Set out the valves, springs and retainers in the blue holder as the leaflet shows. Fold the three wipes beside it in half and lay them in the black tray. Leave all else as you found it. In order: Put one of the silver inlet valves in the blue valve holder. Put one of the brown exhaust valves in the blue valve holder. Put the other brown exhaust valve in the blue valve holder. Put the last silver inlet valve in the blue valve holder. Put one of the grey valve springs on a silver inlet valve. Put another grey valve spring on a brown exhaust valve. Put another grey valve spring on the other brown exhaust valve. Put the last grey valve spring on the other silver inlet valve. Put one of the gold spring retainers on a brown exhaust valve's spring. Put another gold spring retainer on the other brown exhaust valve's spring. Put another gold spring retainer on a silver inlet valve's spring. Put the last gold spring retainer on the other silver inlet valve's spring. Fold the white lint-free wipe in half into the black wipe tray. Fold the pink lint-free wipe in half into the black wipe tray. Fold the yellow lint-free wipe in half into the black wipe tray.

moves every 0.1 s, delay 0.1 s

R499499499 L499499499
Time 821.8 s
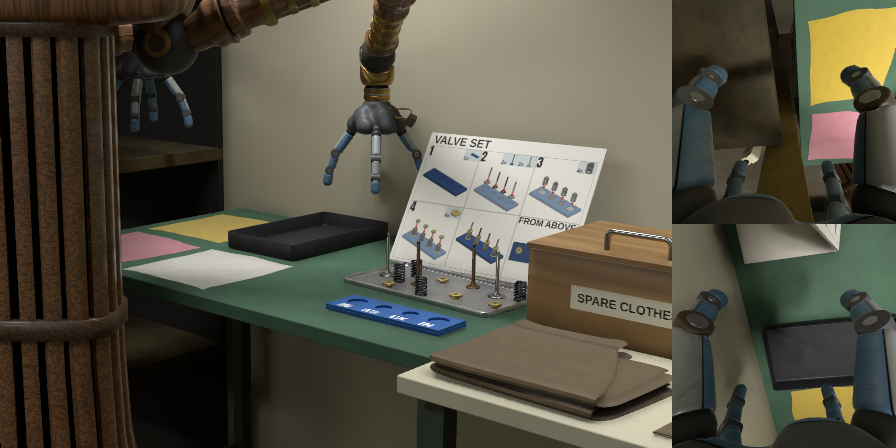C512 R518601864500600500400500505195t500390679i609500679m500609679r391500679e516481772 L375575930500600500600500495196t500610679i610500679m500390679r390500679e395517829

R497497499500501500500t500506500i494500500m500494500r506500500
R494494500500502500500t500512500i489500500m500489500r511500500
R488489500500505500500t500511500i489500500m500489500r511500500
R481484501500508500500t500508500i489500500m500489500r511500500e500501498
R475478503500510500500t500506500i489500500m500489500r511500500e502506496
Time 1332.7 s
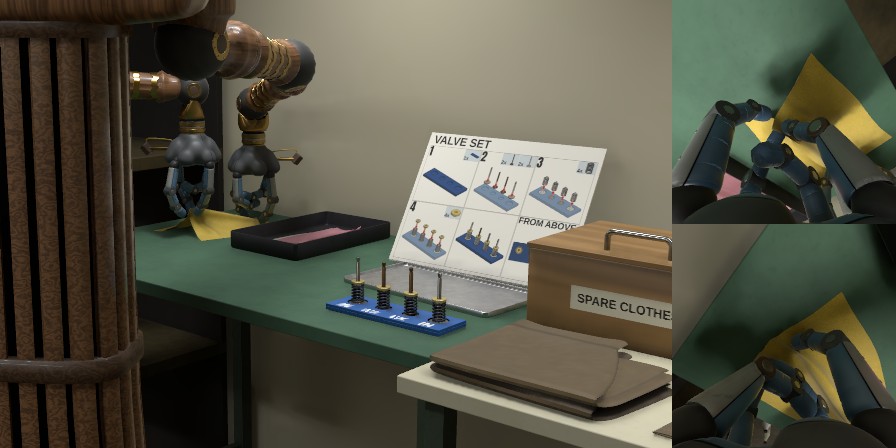C512 R444634923500600500433500425000t500535615i527500679m500493639r472500679e470534825 L411622887500600500425500567000t500508678i537500678m500489679r526500614e315541845

hold
Rt500499505
Rt500499504
hold
Rt500499505
Rt500499506
Rt500499507
Rt500500507i495500500r504500500
Rr506500500
hold
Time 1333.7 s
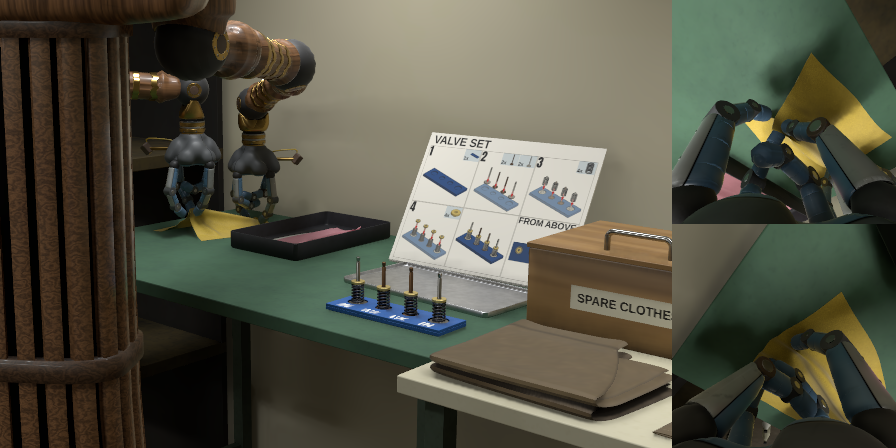C512 R444634923500600500433500425000t500535615i526500679m500493639r472500679e470534825 L411622887500600500425500567000t500508678i537500678m500489679r526500614e315541845

Rt500499505i498500500
Rt500498504
hold
Rt500499505
Rt500500506
Rt500500507
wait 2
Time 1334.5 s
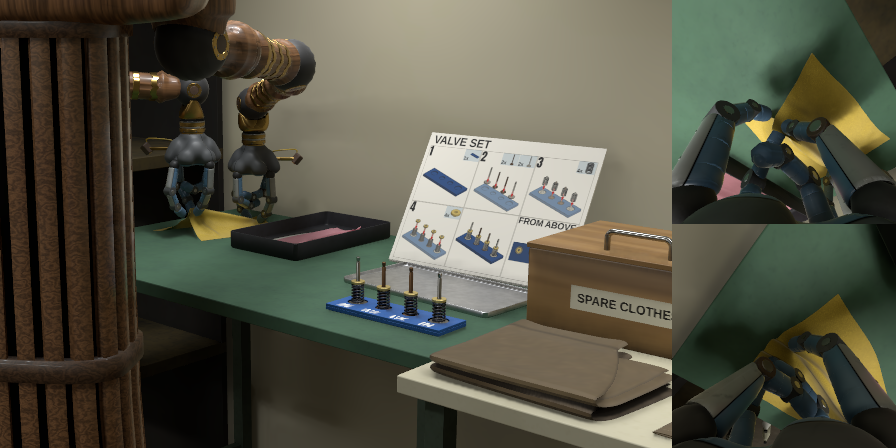C512 R444634923500600500433500425000t500535615i522500679m500493639r476500679e470534825 L411622887500600500425500567000t500508678i537500678m500489679r526500614e315541845

Rt500499507i497500500r504500500
Rt500499505
Rt500499504i498500500
hold
Rt500499505
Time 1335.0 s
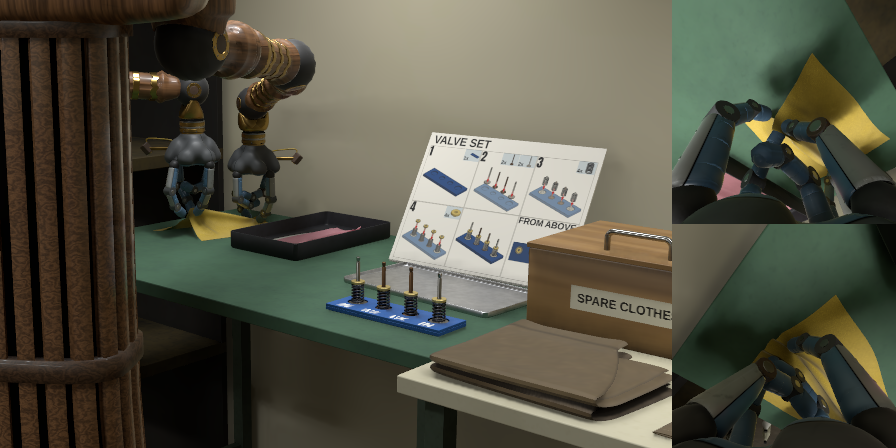C512 R444634923499600500433500425000t500535614i520500679m500493639r478500680e470534825 L411622887500600500425500567000t500508678i537500678m500489679r526500614e315541845

Rt500499506
Rt500499507
Rt500500507
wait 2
Rt500499505
Rt500498504
hold
R500498498t500499505 L499497499
R500496498t500500506 L500495500
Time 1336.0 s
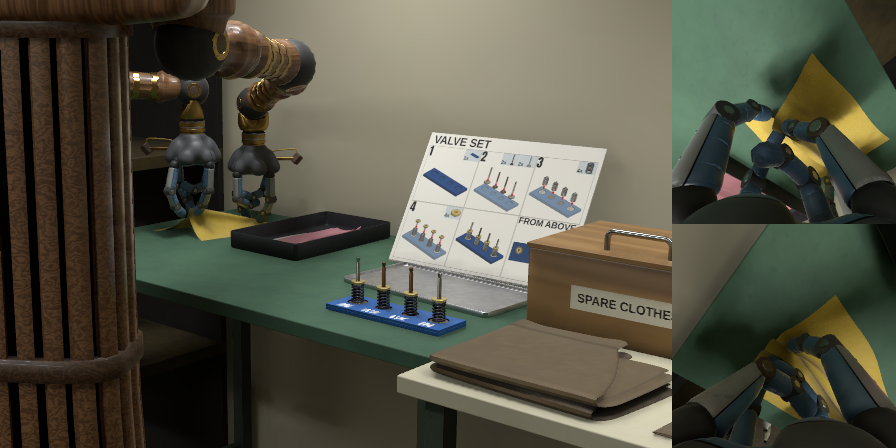C512 R444634923499600500433500425000t500534614i520500679m500493639r478500680e470534825 L411622887500600500425500567000t500508678i537500678m500489679r526500614e315541845

R499494498t500500507 L500495500
R498493498 L499495499
R497494497 L499495499
R496496496t500499507 L499494499
R496497495t500499505 L499494499
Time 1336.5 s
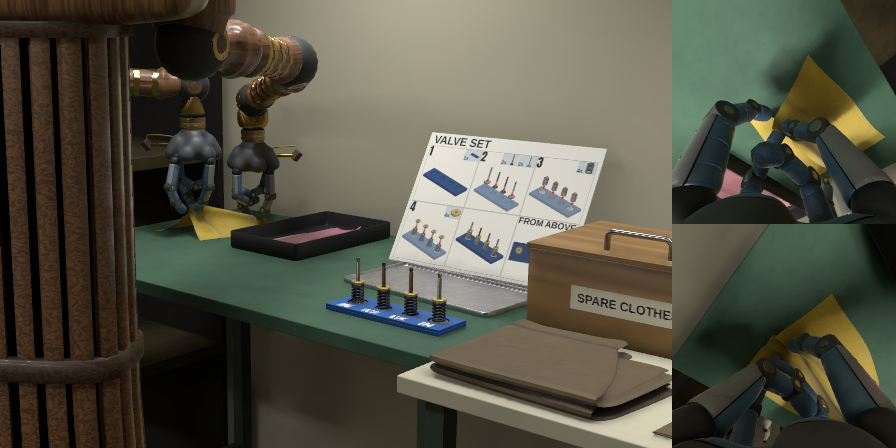C512 R444632922500600500434500425000t500535615i520500679m500493639r480500679e471532824 L411620887500600500425500567000t500508678i537500678m500489679r526500614e315540846

R496498495t500499504 L499495499
R496499495 L500495499
R496499495t500499505 L500495500
R496500495t500499506 L500495500
R497501496t500499507 L499494499
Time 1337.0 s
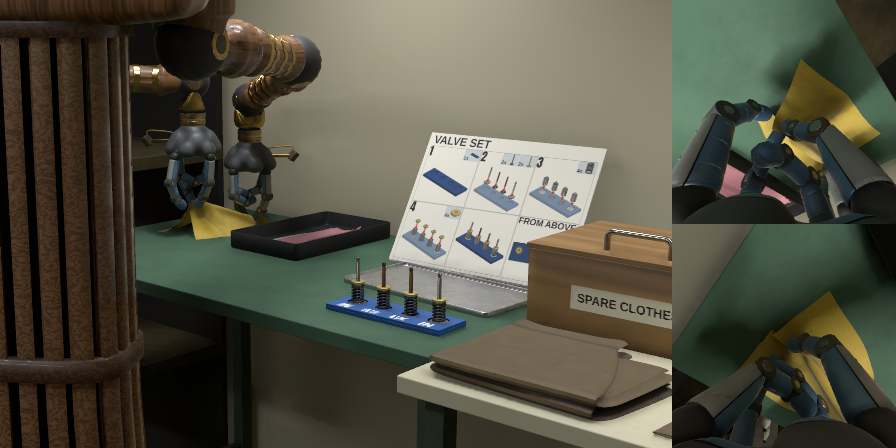C512 R442632920500600500433500425000t500535615i520500679m500493639r480500679e473532824 L411617887500600500425500567000t500508678i537500678m500489679r526500614e315538846

R498501497t500500507 L499494499
R498501498 L499495499
R498502498 L500496499
R498502498t500499505 L500496499
Rt500498504 L499497499
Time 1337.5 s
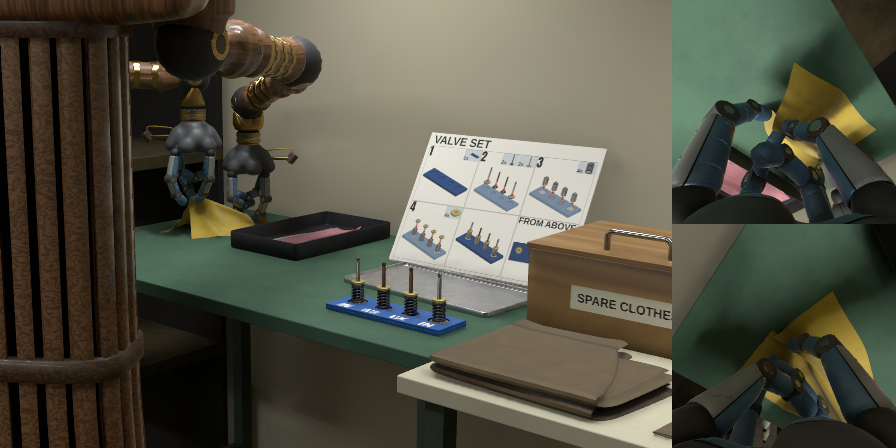C512 R441633919500600500433500425000t500535615i520500679m500493639r480500679e473533823 L411615887500600500425500567000t500508678i537500678m500489679r526500614e315537846

hold
Rt500499505
Rt500500506
Rt500500507
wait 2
Rt500499507
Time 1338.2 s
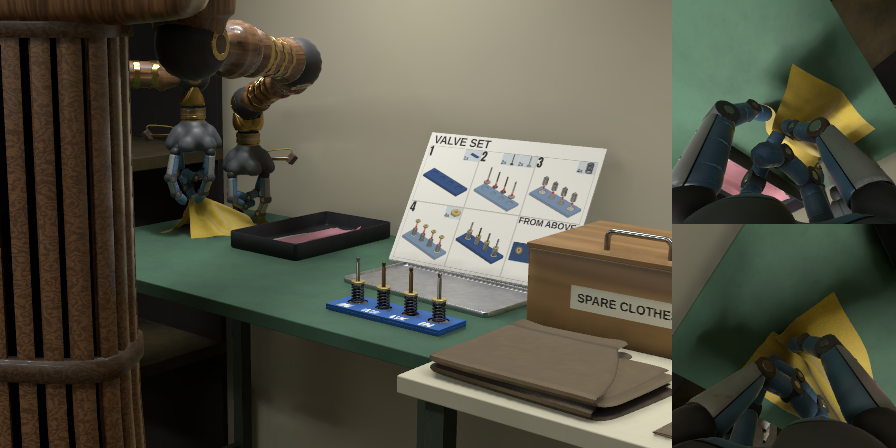C512 R441633919500600500433500425000t500535615i520500679m500493639r480500679e473533823 L411615887500600500425500567000t500508678i537500678m500489679r526500614e315537846

Rt500499505
Rt500499504
R499496498e493499503
R499492498t500499505
R499488499t500499506
R500488498t500499507
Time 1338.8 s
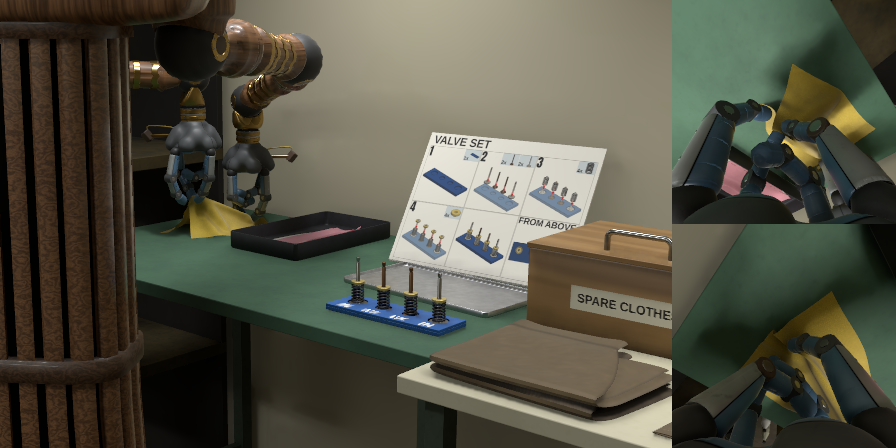C512 R441631919500600500434500425000t500535614i520500679m500493639r480500679e474531824 L411615887500600500425500567000t500508678i537500678m500489679r526500614e315537846

R503491497
R506495495
R507497494
R507498494t500499504
R504499496
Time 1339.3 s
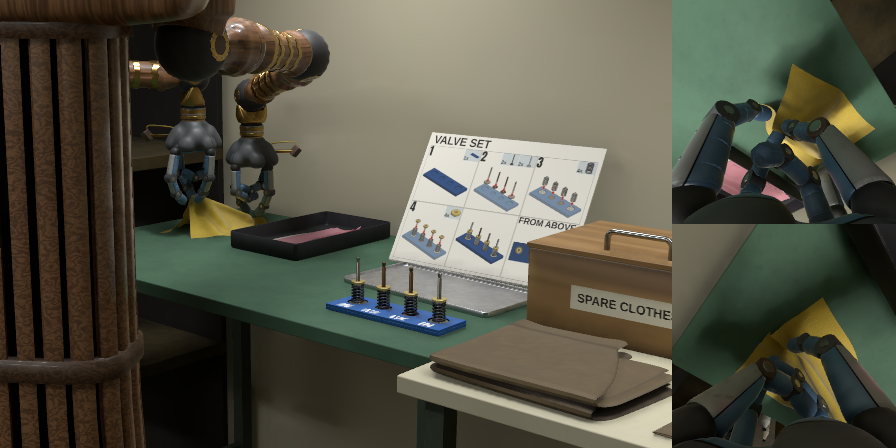C512 R444628917500600500434500425000t500535615i520500679m500493639r480500679e478528822 L411615887500600500425500567000t500508678i537500678m500489679r526500614e315537846

hold
Rt500499505
Rt500500506
hold
Rt500500507
hold
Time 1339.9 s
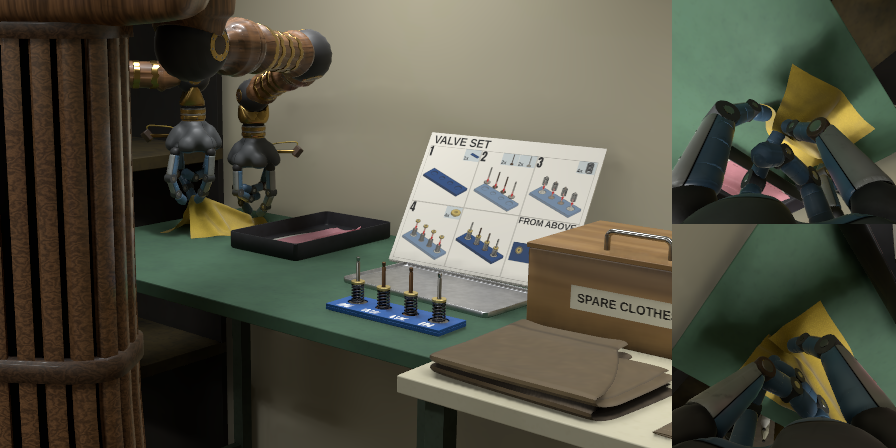C512 R445629917500600500433500425000t500535615i520500679m500493639r480500679e478529822 L411615887500600500425500567000t500508678i537500678m500489679r526500614e315537846

hold
Rt500499505
R499498499t500498504
R498498500 L499500499
R496498501t500499505 L499501499
R495499502t500500506 L499502499
R495499503t500500507 L499503499
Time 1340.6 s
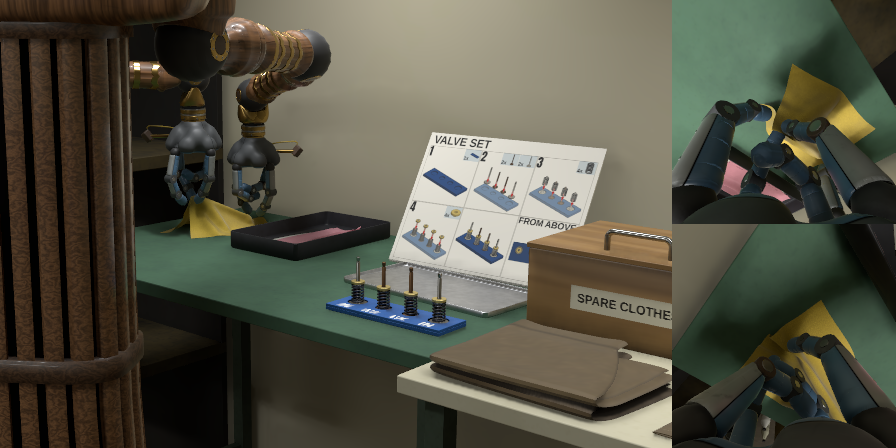C512 R444628918500600500433500425000t500535614i520500679m500493639r480500679e477529822 L411615887500600500425500567000t500508678i537500678m500489679r526500614e315538846

R495499503 L499503499
R495499503 L499502499
R495499503t500499507 L499502499
R495498503t500499505 L499502499
R495498503t500499504 L499502499
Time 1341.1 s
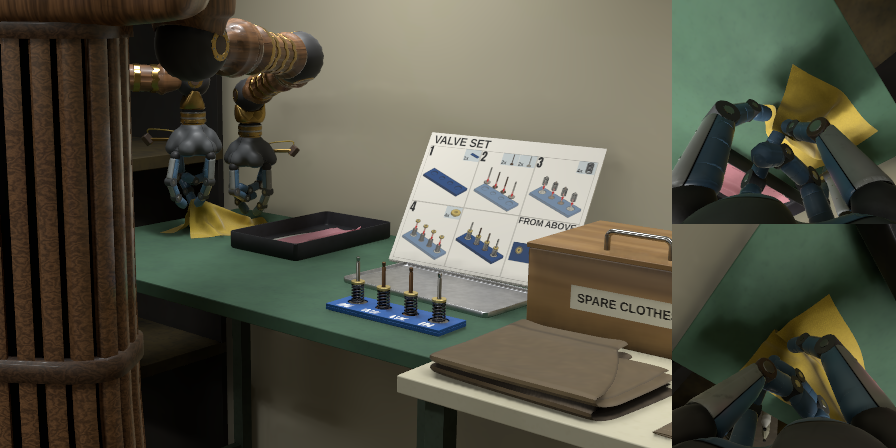C512 R442628920500600500433499425000t500535615i520500679m500493640r480500679e473530824 L411618887500600500425500567000t500508678i537500678m500489679r526500614e315539846

R496499502 L499502499
Rt500499505
R499499499t500499506
Rt500499507
hold
Ri506500500r494500500
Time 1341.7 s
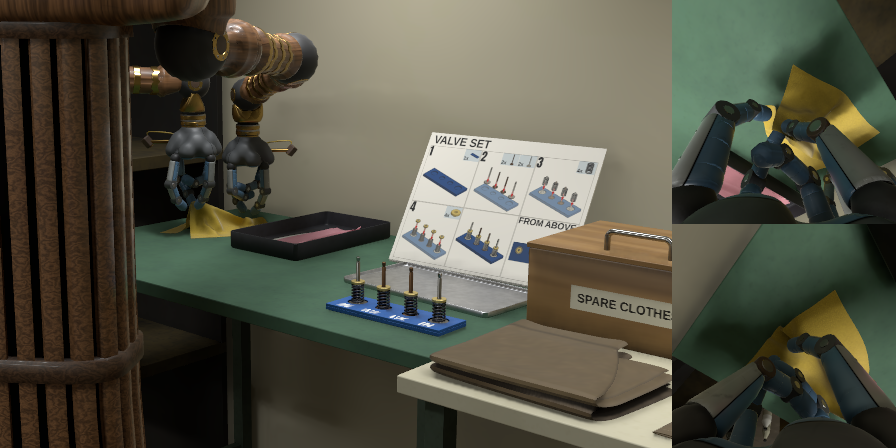C512 R441628922500600500433500425000t500535615i520500679m500493639r480500679e471530825 L411618887500600500425500567000t500508678i537500678m500489679r526500614e315539846

hold
Rt500499505i506500500r494500500
Rt500499504i506500500r494500500
Ri506500499r494500499
Rt500499505i506500499r494500499
